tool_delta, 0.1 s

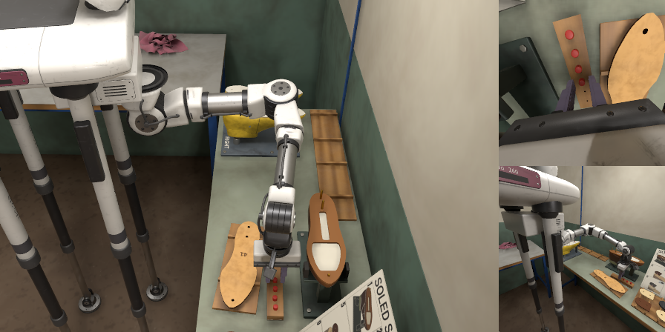R 68 1000 690, 0 100 0, -100 0 2, 26. Base. Camera 1041, 0 67 74, 100 0 0

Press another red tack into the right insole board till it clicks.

R500500503 B500500500
